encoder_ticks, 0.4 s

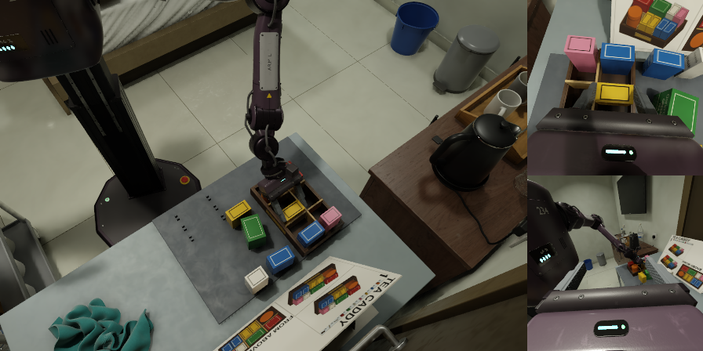R joints 37 97 -55 136 -2 52 -104, 319 -97 477, -8 99 -7, 99 8 -11, 110. L joints 36 78 -88 92 4 -28 -77, 478 493 81, 65 23 -73, 34 -94 0, 65. Torso joints 896. Base. Camera 845 272 1015, -46 16 -87, 29 96 2
2473,3148,1419,3601,2020,2643,866,110,2458,2933,1045,3097,2098,1732,1176,65,896,0,0,2048

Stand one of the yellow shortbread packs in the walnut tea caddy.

2473,3147,1419,3600,2019,2643,866,110,2458,2931,1045,3094,2098,1732,1176,89,896,0,0,2048
